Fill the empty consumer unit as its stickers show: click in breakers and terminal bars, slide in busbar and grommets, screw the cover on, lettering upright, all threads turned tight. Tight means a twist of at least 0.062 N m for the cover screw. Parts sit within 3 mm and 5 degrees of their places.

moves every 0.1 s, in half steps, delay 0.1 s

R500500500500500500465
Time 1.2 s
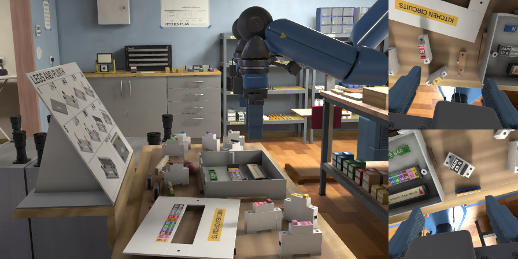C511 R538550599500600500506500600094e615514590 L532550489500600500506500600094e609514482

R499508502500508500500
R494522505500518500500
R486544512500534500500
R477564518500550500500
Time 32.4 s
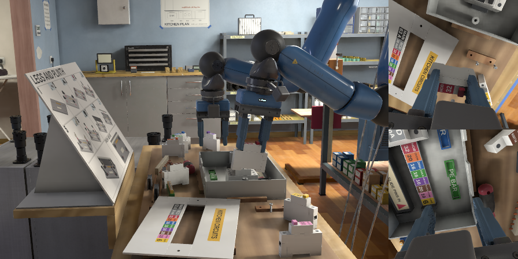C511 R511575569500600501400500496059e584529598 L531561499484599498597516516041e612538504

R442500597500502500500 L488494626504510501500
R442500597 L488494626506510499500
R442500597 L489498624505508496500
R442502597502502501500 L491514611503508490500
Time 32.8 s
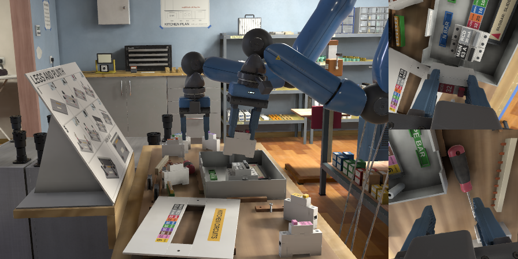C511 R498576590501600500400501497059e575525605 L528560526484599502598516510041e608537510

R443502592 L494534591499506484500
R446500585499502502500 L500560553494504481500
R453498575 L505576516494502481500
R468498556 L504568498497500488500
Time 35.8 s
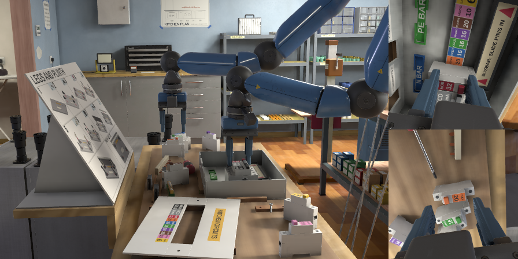C511 R480576620500600500400500499059e559513616 L529584545499600499600501504041e603535516

L501538498
L501540498
hold
hold
R494514501 L500530500
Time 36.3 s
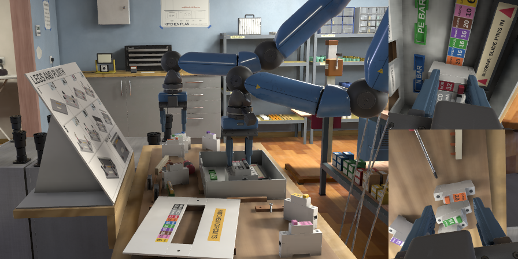C511 R481576620500600500400500499059e560513616 L529584545499600499600501504041e603535516

R493528502 L500522500500498500511
R495540504 L500512500
R496544502500500500460 L500502500500500500500
R499538502500500500460 L499500502
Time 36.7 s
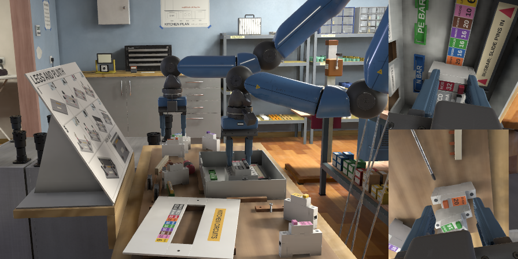C511 R480581621500600500400500499059e559513617 L529584545499600499600501504041e603535516

R500526500500500500460
R501512498502500501460
R503504500500500500460
R503504500500500500490 L501500498
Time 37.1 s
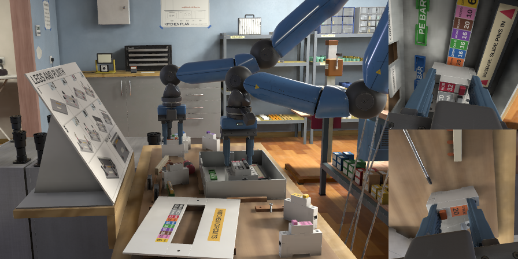C511 R480587621500600500400500499041e558511617 L529584545499600499600501504052e603535516

R500504500500500500490
R501504498501500498490
hold
hold
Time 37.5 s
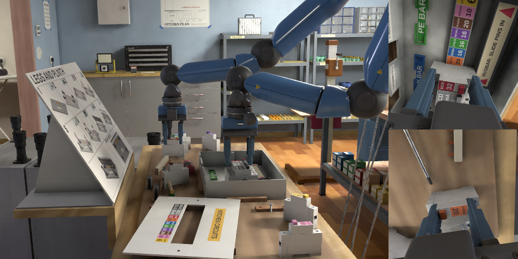C511 R480587621500600500400500499041e558511617 L529584545499600499600501504052e604535516

R502504501498500499500
hold
hold
R501504498
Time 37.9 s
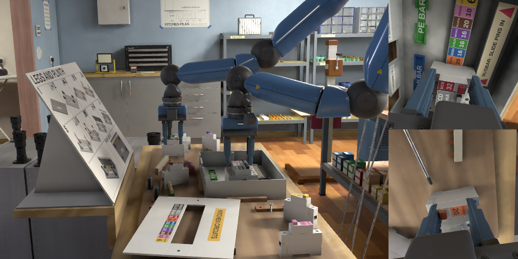C511 R480587621500600500400500499041e558511617 L529584545499600499600501504052e604535516

hold
R501494498 L498490499
R501476498 L498474499
R504448491 L493458482502496501500
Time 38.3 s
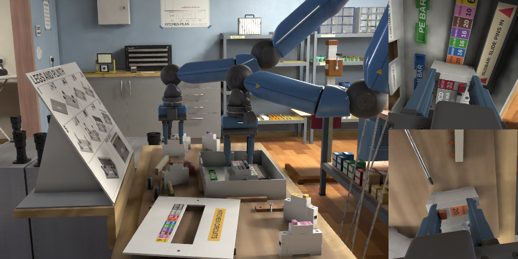C511 R480586621501600500400501499041e558512617 L529582544499600499600501504052e603535516

R514426478 L484450455500490500500
R532428454 L474460425500486500507
R549448429 L462482401500482500500
R560472410500498500500 L456500389500478500500
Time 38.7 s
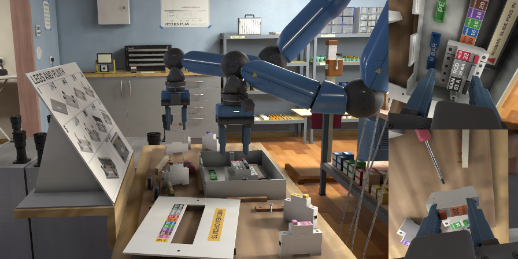C511 R485572613500600500400500499041e563517614 L524574532499600500599501512052e601535514

R567488401 L454504388500478500500
R570498397 L454504388500478500500
R570502400500498497500 L456504389500478500500
R570502400 L456504389500478500500
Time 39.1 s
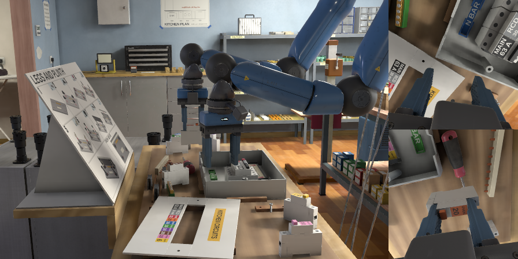C511 R499569592500600500400500498041e576526606 L514575507500600500596500529059e594532507

R570500397500498500500 L456502389499478502500
R570500397 L458502393499478502500
R570500400 L461502403500480500500
R569500402498498499500 L467502420500484500500
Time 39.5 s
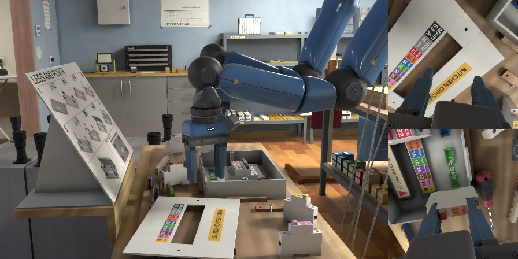C511 R515570569500600501400500496041e586530599 L504575483500600501589500545059e584527498

R566500402 L477502445499490502500
R553518423 L487500468497494500500
R530548460
R514562485
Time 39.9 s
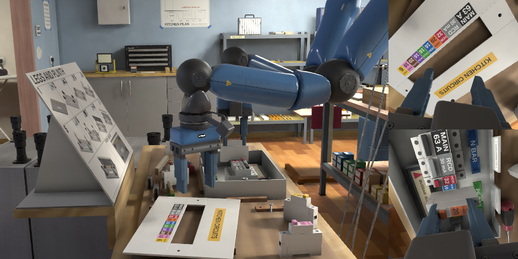C511 R527573550500600501400500495041e592532593 L500576472500600500586500551059e577522492

R506554495
R502534497
L500500500
hold
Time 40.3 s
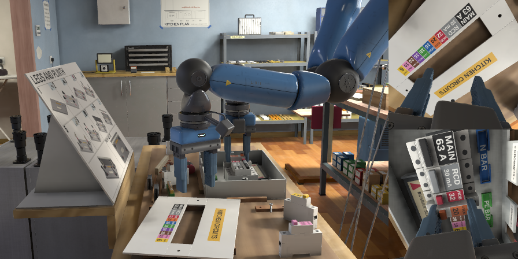C511 R529583549501600500400501496041e595533593 L500576473500600500586500551059e577522492

R500498500
hold
R502502501
R504506501499498502500
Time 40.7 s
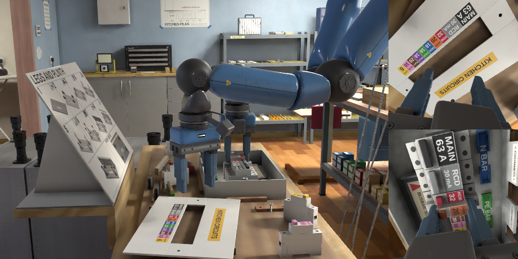C511 R529583549500600500400500496041e595533594 L500576472500600500586500551059e577522492

R506510499
R504512501
R503516500
R502520501
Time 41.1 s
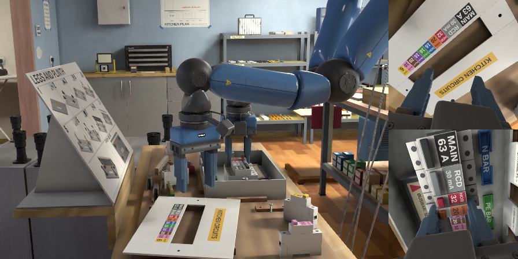C511 R529585549499600499400499495041e596533594 L500575472500600500586500551059e577522492

R502522501
R502524501
R502528501
R502534501
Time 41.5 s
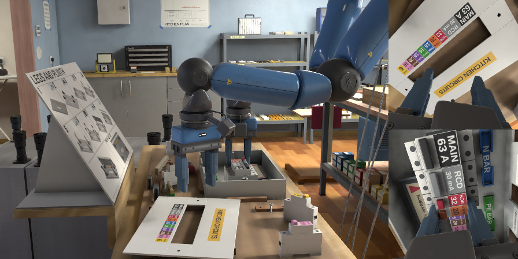C511 R529586549499600500400499495041e595533594 L500575473500600500586500551059e577522492

R502536501
R502538501
hold
hold
R502528501
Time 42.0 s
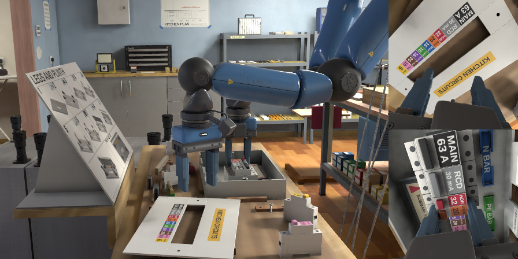C511 R529586549500600500400500495041e595533594 L501575473500600500586501551059e577522492

R502520501500500500511
R502510501
R502502501
R502500501
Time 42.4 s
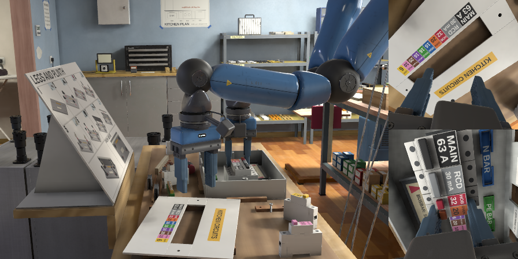C511 R529586549500600500400500495041e595533594 L500576472500600500586500551059e577522492

hold
hold
hold
hold
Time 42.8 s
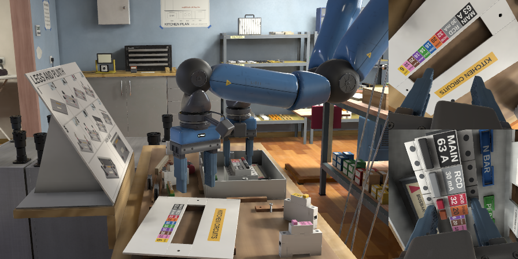C511 R529586549500600500400500495052e595533594 L500576472500600500586500551059e577522492

R500496500
R499482502
R494466508500498500500
R483460535500494500500
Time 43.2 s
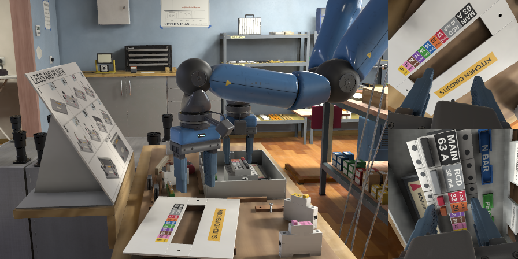C511 R529583550500600500400500494052e595533594 L500576472500600500586500551059e577522492

R469462564500490500507
R458476589500488500500
R450490603500486500500
R448498609502484501500
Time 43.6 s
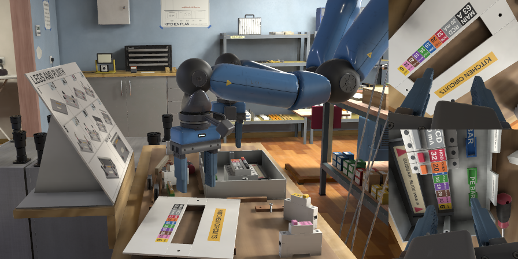C511 R521576565500600499401500486052e593533598 L500576472500600500586500551059e577522492

R448496609502484501500
R448494609501486498500
R448494606501486498500
R448496606502484501500
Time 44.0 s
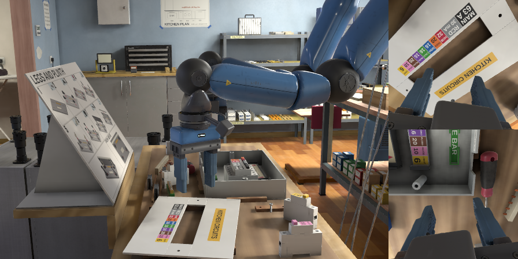C511 R510575590500600499403500475059e588532605 L500576472500600500586500551059e577522492

R448496609502484501500
R448496609502486501500
R448494609502486501500
R449494607502484501500
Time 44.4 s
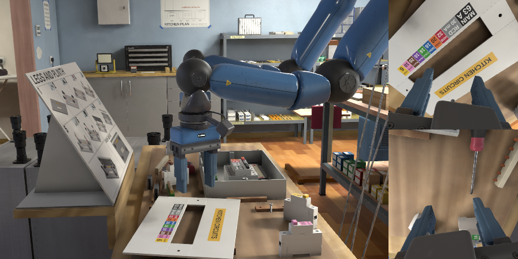C511 R498574614500600500407500464059e579528612 L500576472500600500586500551059e577522492

R449494604502484501500
R451494598500486500500
R458496586500488500500
R471506561502492501500
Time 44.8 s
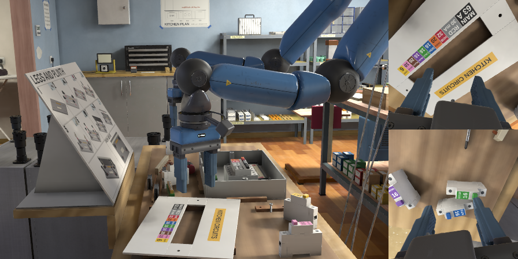C511 R487573637501600499412500453059e567519622 L500576472500600500586500551059e577522492

R485514534502496501500
R493510512502498501500
hold
hold
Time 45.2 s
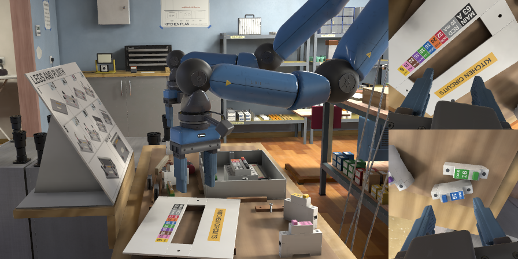C511 R484576644500600500413500450059e562514627 L500576472500600500586500551059e577522492

R501500498
R501502498
R501512498
R501524498
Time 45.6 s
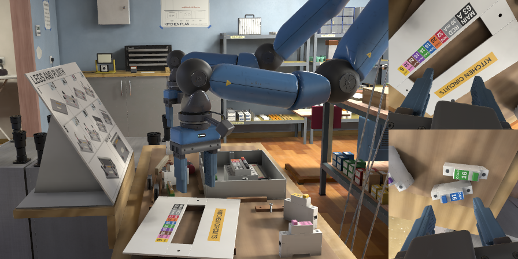C511 R484576643500600500413500450059e562514626 L500576472500600500586500551059e577522492

R503536500
R503542500499500502460
R501538498499500502460
R500528500500500500460
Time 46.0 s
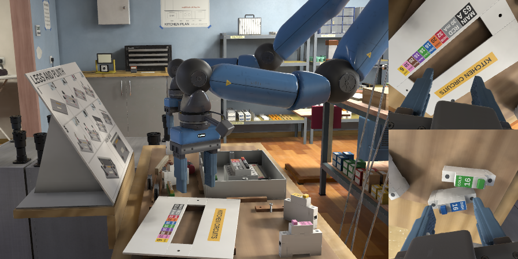C511 R485584643500600500413500450059e562514627 L500576472500600500586500551059e577522492

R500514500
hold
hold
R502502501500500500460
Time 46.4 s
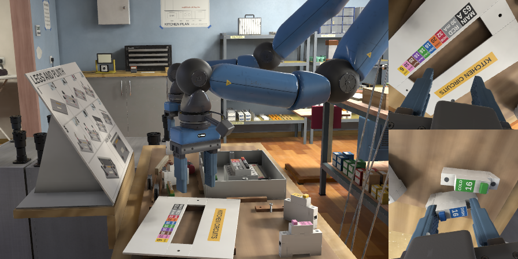C511 R484587643500600500413500450043e561513627 L500576472500600500586500551059e577522492

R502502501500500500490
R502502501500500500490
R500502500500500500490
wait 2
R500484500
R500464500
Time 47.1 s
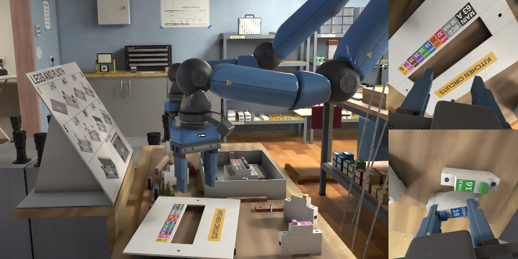C511 R484587643500600500413500450041e561513627 L500576472500600500586500551059e577522492

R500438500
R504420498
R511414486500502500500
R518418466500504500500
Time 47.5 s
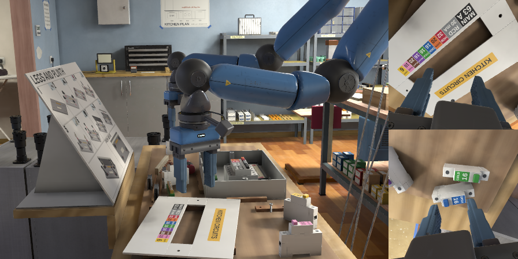C511 R484575643499600500413500450042e563515626 L500576472500600500586500551059e577522492

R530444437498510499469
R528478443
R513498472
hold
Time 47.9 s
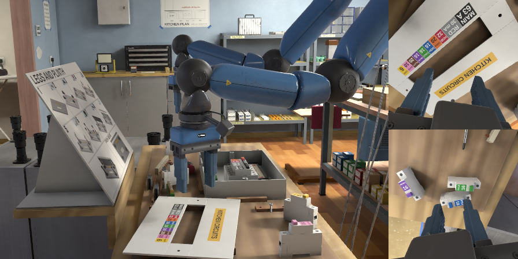C511 R490562633499600500411499455031e568520622 L500576472500600500586500551059e577522492

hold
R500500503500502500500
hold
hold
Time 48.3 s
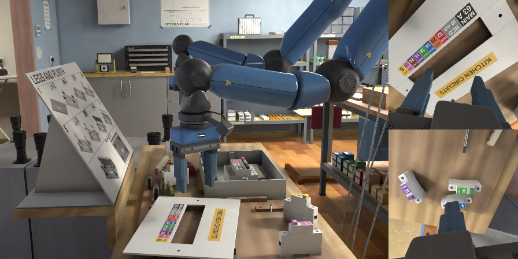C511 R490563632500600500411500455000e568520621 L500576472500600500586500551059e577522492

hold
R494512511500498500540
R488526523500498500540
R479542537500496500540
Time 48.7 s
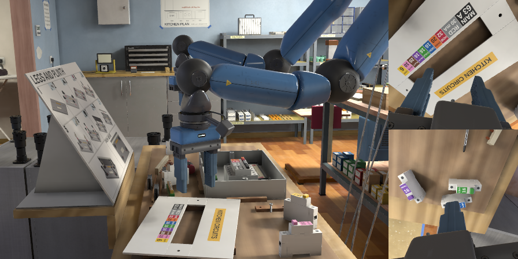C511 R489564633500600500411500455000e567520622 L500576472500600500586500551059e577522492

R476552545500494500540
R478546539500496500540
R484530528502498501538
R492514514502498501500
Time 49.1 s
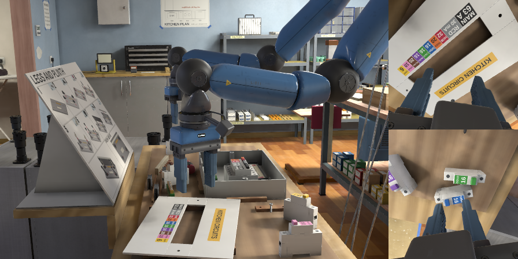C511 R485574642500600500412500452035e563515626 L500576472500600500586500551059e577522492

hold
hold
hold
R500510500
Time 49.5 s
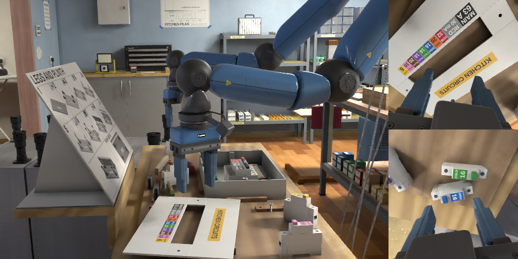C511 R484576643500600500413500452059e562514627 L500576472500600500586500551059e577522492

R502524501
R502536501
R502542501500500500460
R500536500500500500460
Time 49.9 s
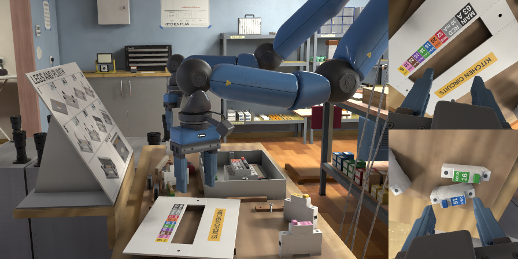C511 R484581643500600500413500452059e562514627 L500576472500600500586500551059e577522492

R501528498500500500460
hold
R500504500
R502500501500500500460
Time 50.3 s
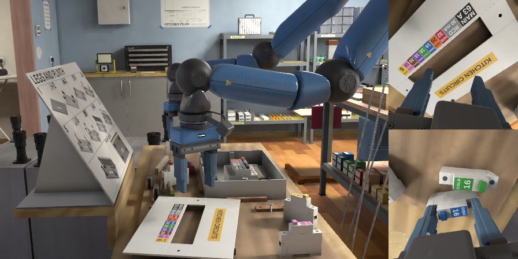C511 R484587643500600500413500452046e561513627 L500576472500600500586500551059e577522492

R502500501500500500490
R500500500500500500490
R500500500500500500490
hold
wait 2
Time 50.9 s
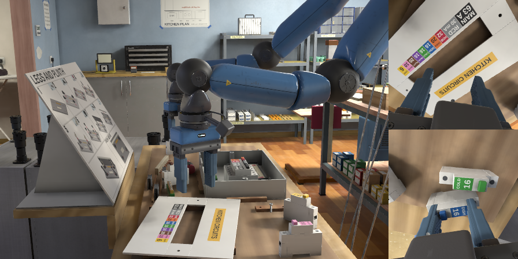C511 R484587643500600500413500451041e561513627 L500576472500600500586500551059e577522492

hold
R500482500
R500462500
R500436500
R504416495
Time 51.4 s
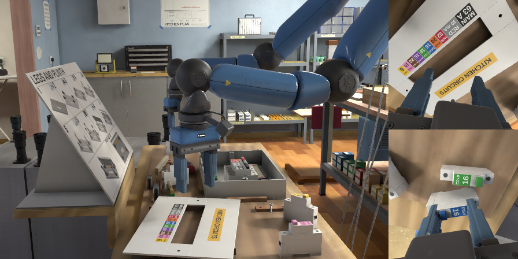C511 R484581643500600500413500451041e562514627 L500576472500600500586500551059e577522492

R510408480500502500500
R520414460500506500500
R535436434500510500500
R545460411500512500500
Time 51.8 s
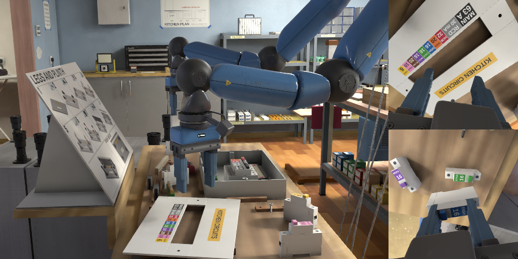C511 R487562637499600500411499454041e564517624 L500576472500600500586500551059e577522492

R549482399499514502500
R551494393499516504500
R552500391498516509500
R552500391496516512500
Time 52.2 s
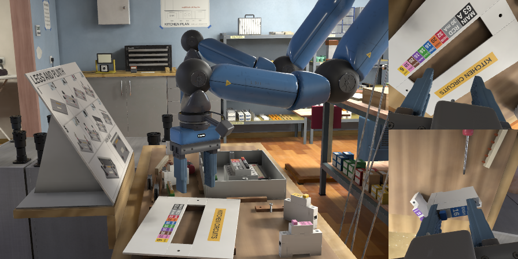C511 R498559615496600501407497464041e574525615 L500576472500600500586500551059e577522492

R554500393494516511500
R554500393495516506500
R552500391495516504500
R552500391493516502500
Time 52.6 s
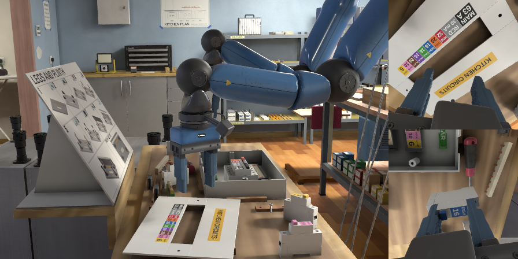C511 R509559591489599499403489476041e587532607 L500576472500600500586500551059e577522492

R552502391492514501500
R552502391493514500500
R552504394494516498500
R551514403496514492500
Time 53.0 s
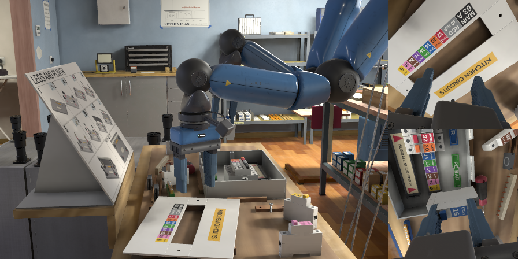C511 R521559567488599495401487488041e594534601 L500576472500600500586500551059e577522492

R537542435504510485500
R521568468510504480500
R510576487506502485500
R504572495
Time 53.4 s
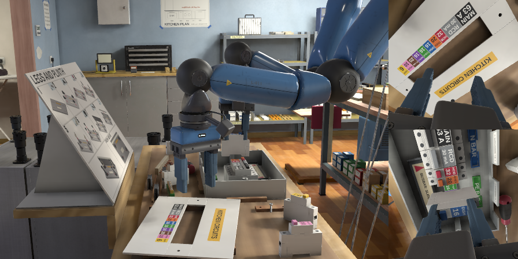C511 R528571554499600500400499494041e594533595 L500576472500600500586500551059e577522492

R504558498
R505542496
R504520498
R501504498
